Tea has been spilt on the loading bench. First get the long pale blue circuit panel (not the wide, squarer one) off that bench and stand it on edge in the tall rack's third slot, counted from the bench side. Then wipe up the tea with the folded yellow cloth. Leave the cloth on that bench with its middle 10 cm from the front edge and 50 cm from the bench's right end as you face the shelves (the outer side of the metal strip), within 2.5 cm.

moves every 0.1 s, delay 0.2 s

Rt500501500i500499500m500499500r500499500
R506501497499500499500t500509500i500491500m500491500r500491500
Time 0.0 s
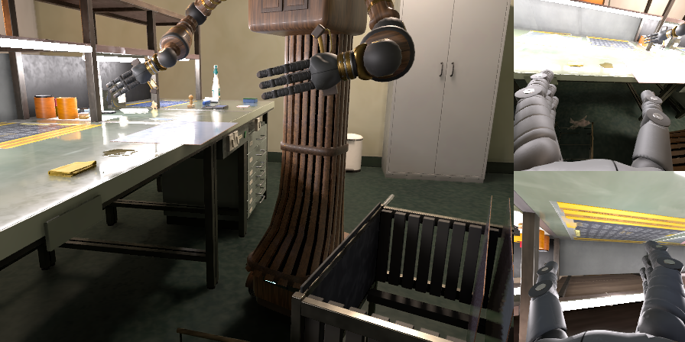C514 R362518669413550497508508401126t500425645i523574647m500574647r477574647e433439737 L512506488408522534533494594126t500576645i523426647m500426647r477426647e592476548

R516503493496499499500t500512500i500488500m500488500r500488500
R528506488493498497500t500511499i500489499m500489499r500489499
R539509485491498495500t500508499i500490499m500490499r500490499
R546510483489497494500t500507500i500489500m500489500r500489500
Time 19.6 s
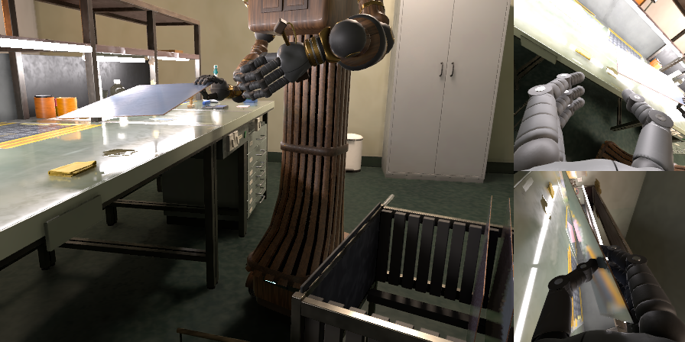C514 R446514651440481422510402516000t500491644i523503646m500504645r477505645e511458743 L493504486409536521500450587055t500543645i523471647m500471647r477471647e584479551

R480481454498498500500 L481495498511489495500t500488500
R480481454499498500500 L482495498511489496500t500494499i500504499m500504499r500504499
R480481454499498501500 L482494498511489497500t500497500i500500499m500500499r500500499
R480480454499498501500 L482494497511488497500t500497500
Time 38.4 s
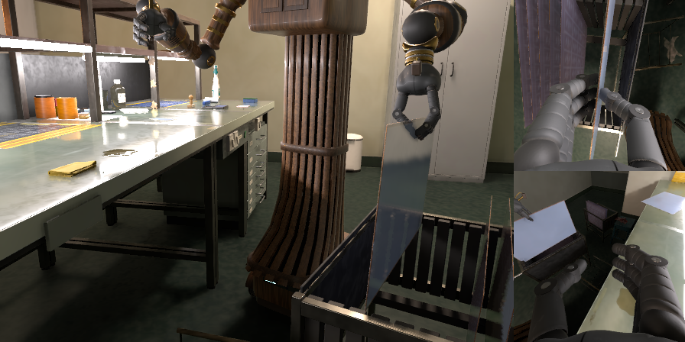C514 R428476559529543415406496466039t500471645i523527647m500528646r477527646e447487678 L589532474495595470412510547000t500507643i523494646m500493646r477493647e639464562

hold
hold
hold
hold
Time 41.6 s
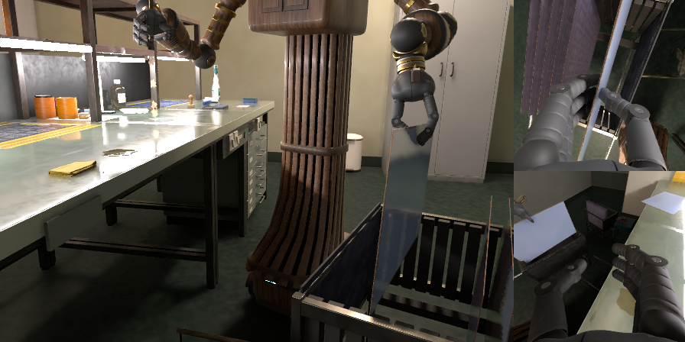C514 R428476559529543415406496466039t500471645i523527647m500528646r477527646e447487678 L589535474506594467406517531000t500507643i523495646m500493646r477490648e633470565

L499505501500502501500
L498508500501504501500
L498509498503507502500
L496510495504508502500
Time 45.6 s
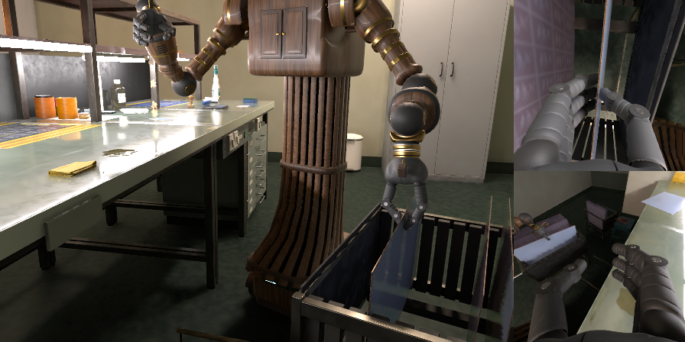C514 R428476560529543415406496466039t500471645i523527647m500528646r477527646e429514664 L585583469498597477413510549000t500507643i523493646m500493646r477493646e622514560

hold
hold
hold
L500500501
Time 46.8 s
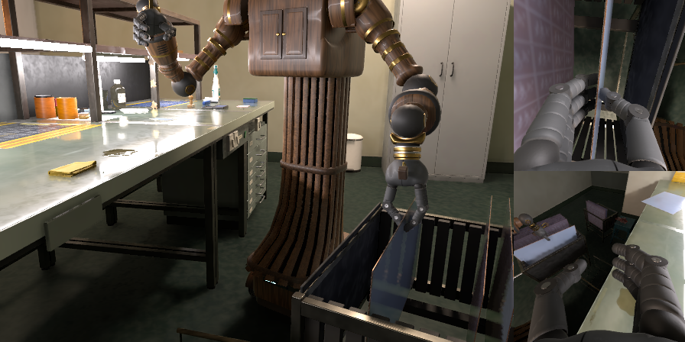C514 R428476559529543415406496466039t500471645i523527647m500528646r477527646e429514664 L586584469498597477413510549000t500507644i523493647m500493646r477493647e622514560

L500494500499500500500
L500489500498500501500
L501486500498500502500
L501487500498500502500
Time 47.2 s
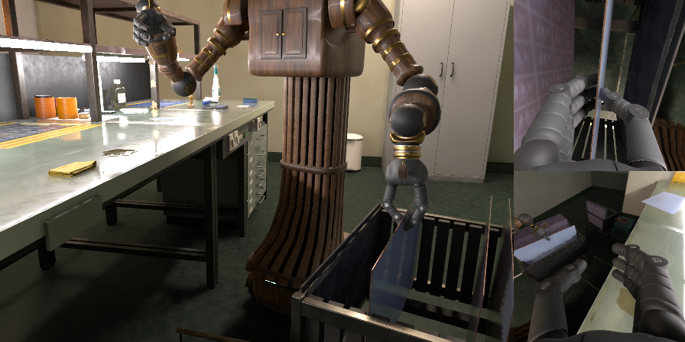C514 R428476559529543415406496466039t500471645i523527647m500528646r477527646e429514664 L586583469498597476413510549000t500507644i523493647m500493646r477493647e623514560

L500492500498500501500
hold
hold
L498497501t500485492r500511495
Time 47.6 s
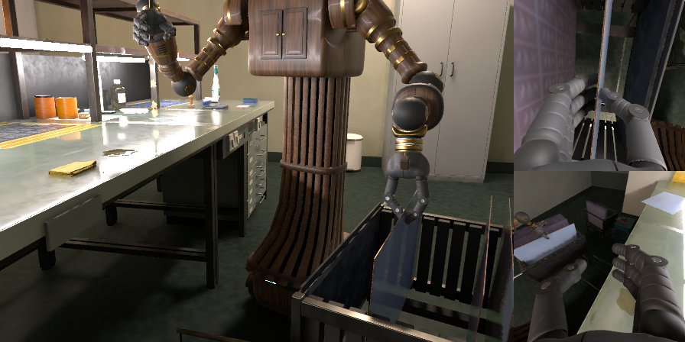C514 R428476559529543415406496466039t500471645i523527647m500528646r477527646e429514664 L586580469496596473413510548000t500507644i523493647m500493646r477493647e627512561

L497497503
L497497503
L497498502499500501500
L497498501498500501500
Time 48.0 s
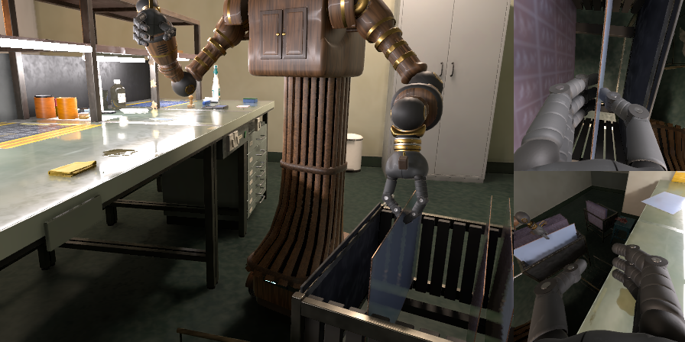C514 R428476559529543415406496466039t500471645i523527647m500528646r477527646e429514664 L585580470496596473413510548000t500507644i523493647m500493646r477493647e626512561

L499498500498500501500
L500497500498500501500
L501497499
L502498499
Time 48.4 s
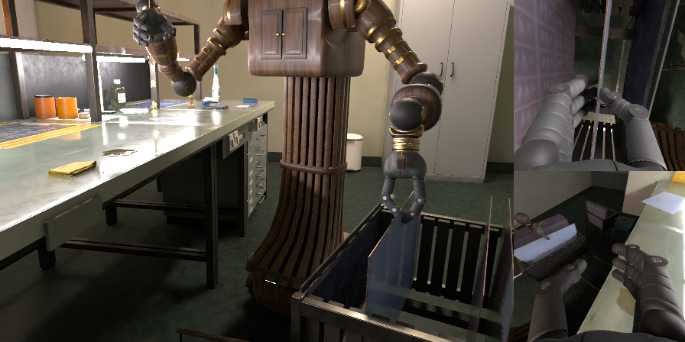C514 R428476559529543415406496466039t500471645i523527647m500528646r477527646e429514664 L584580470495596471413510548000t500507644i523493647m500493646r477493647e627512562

L503498499
hold
hold
hold
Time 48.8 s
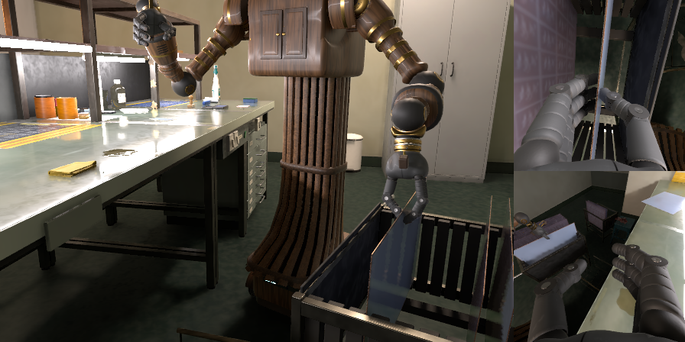C514 R428476559529543415406496466039t500471645i523527647m500528646r477527646e429514664 L585580469494595470413510548000t500507644i523493647m500493646r477493647e628512562

L500502501
L500506501
L500509501
L500509501
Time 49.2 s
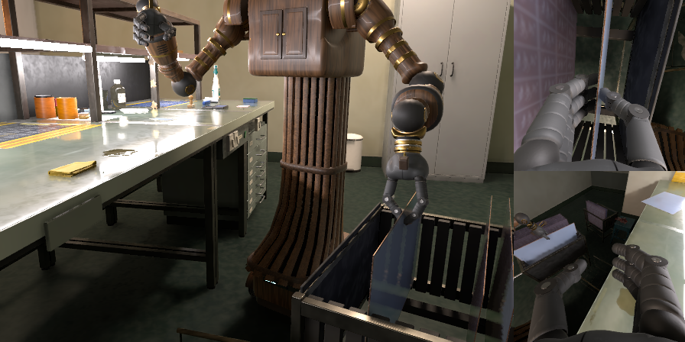C514 R428476559529543415406496466039t500471645i523527647m500528646r477527646e429514664 L585581469494595470413510548000t500507644i523493647m500493646r477493647e627512562

L500508501
L501505500
L501503500
L500501500
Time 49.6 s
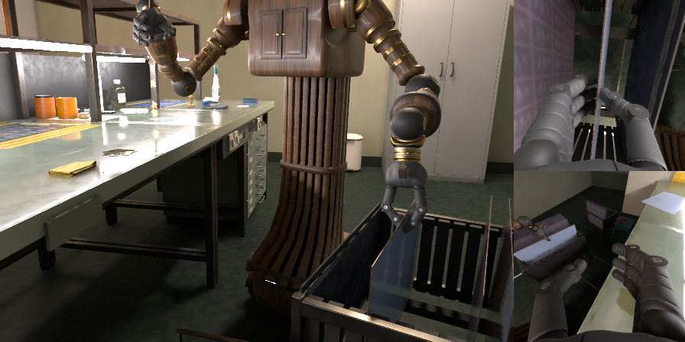C514 R428476559529543415406496466039t500471645i523527647m500528646r477527646e429514664 L585586469494595471413510548000t500507644i523493647m500493646r477493647e625514563

hold
hold
hold
R496507494500501502500t500506500i500495500m500496501r500496501 L500500501t500492496i500504498m500504498r500506497
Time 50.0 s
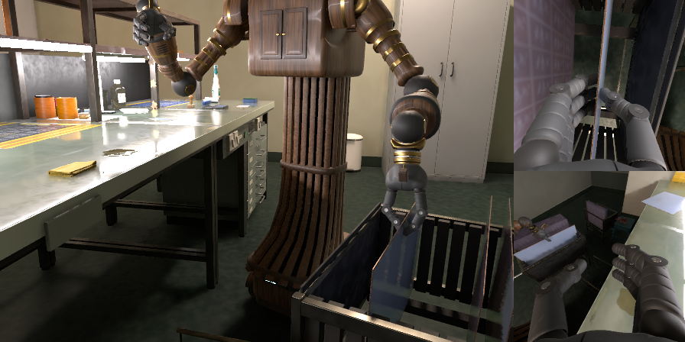C514 R428476559529543415406496466039t500471645i523527647m500528646r477527646e429514664 L585587469494595470413510548000t500507644i523493647m500493646r477493647e624515563

R491515486500502504500 L500501501t500499500i500501500m500501500r500501500
R486523477500503506500i500495500m500496500r500495500 Lt500502500i500498500m500499500r500498500
R481530469500505507500t500506500i500495500m500494500r500494500 L500500500t500503500i500497500m500497500r500497500
R480533466500506508500t500506500i500495500m500494500r500494500 L499494500499500501500t500504500i500496500m500496500r500496500
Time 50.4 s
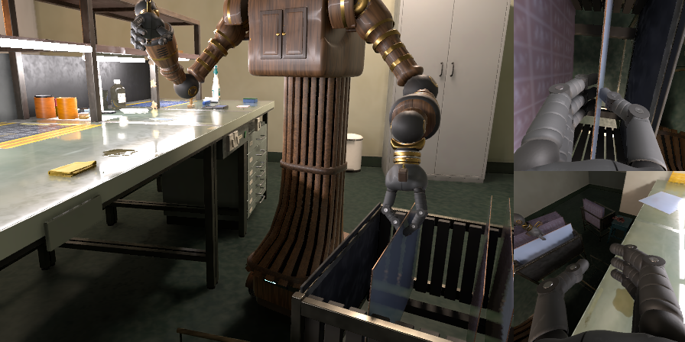C514 R425481555526544414406492468032t500475645i523524647m500525647r477524647e432516661 L585587469494595470413510548000t500508644i523492647m500492647r477492647e624515563

R481532466500506508500t500506500i500495500m500495500r500494500 L498486499498500502500t500509500i500492500m500492500r500492500
R481532467501506508500t500506500i500495500m500494500r500494500 L497477497496500502500t500517501i500485500m500485500r500484500
R481532467501506509500t500505500i500495500m500494500r500494500 L495471495495500502500t500517501i500484500m500484500r500484500
R481532465501506509500t500505500i500495500m500494500r500494500 L493469492494500502500
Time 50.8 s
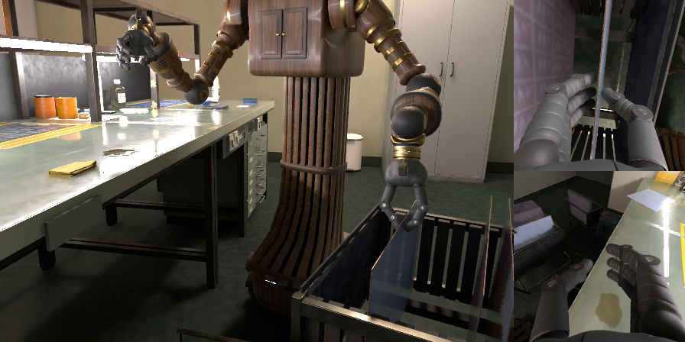C514 R416495540514547413405482475020t500481645i523518647m500519647r477518647e443521650 L585583468493594468413509548010t500514644i523486647m500486647r477487647e626514563

R481532465502506509500t500505500i500495500m500494500r500495500 L491470490493501502500
R482533465502506510500t500502500i500499500m500499500r500499500 L490471488492501502500
R483532465502506511500t500506498i500497499m500497499r500496499 L489472487492500502500
R483533465502507511500t500502500i500497500m500498500r500498500 L488473486491500501500
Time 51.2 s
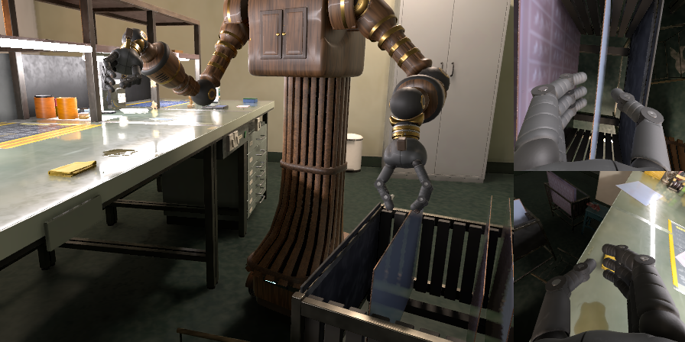C514 R408510525501550413406470482008t500487645i523513647m500512647r477511647e451521639 L581570464490591459413512547038t500528645i523472647m500473647r477473647e631509562

R483533465502507511500t500504498i500497499m500497499r500497499 L487474485490501501500
R484534465502506511500t500507498i500496499m500496499r500496499 L486474485490501501500t500501500
R485533465502506511500t500499501i500499500m500499500r500501500 L487475485491500501500
R485532466503507511500r500501500 L489481489493500501500
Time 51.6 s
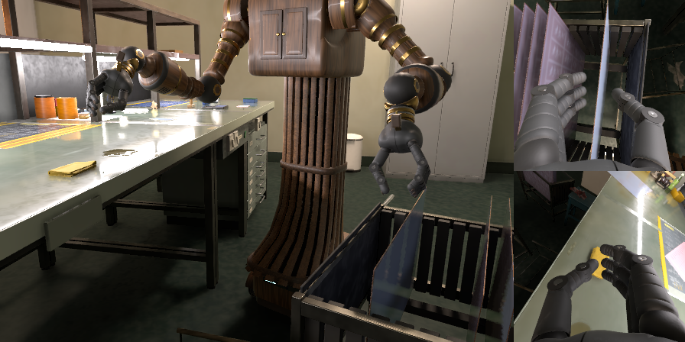C514 R399527508484552416412454489001t500491644i523510646m500509646r477508646e457516625 L575556457488583445413517546039t500529645i523472647m500472647r477472647e631508559

R485531468503507511500 L493486492495500500500
R488526474502505510500 L497492495497500500500
R491520481501504508500t500499500 L499497498
R494510489500503505500
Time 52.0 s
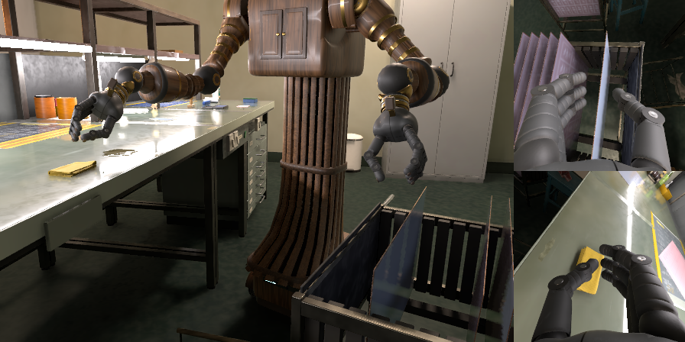C514 R394540496470552420418443493002t500489645i523509646m500509646r477509646e457509616 L571550453487578439413520544040t500529645i523472647m500472647r477472647e629508558

R498502496500501502500
hold
hold
R499499501
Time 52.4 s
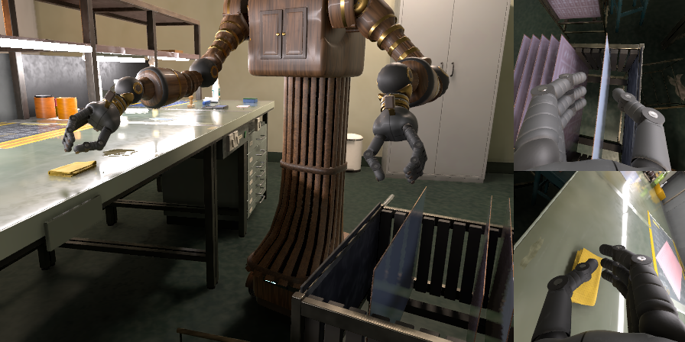C514 R392544491465551421422438495003t500489645i523509646m500509646r477509646e455503611 L571550453487578439413520544040t500529645i523472647m500472647r477472647e629508558

hold
R499504500
R499513500
R499517501
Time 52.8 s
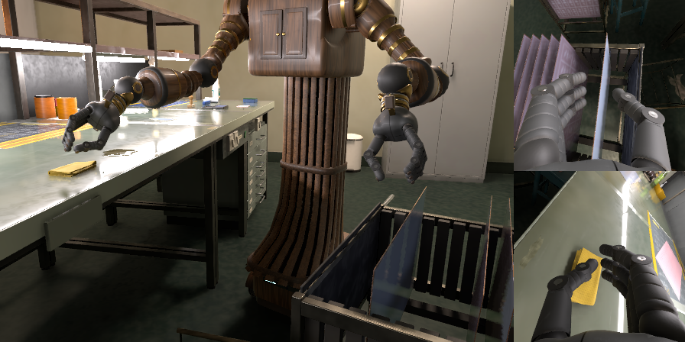C514 R392544492465551421422438495003t500489645i523509646m500509646r477509646e455503611 L571550453487578439413520544040t500529645i523472647m500472647r477472647e629508558

R500515501
R500510501
R500505500
R501501503
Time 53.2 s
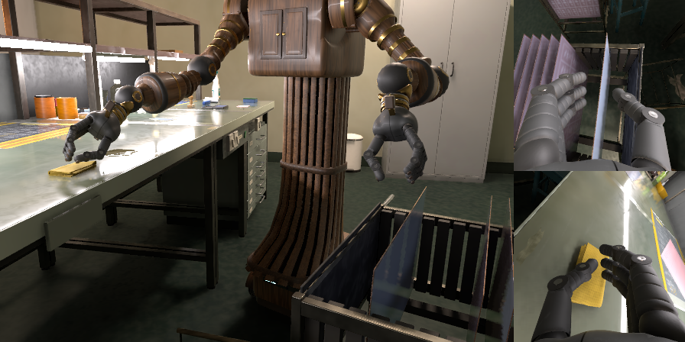C514 R392550492465551421422438495003t500489645i523509646m500509646r477509646e454501610 L571550453487578439413520544040t500529645i523472647m500472647r477472647e629508558

R504500509
R508502518501500499500
R512501529502500499500
R516501538502501499500
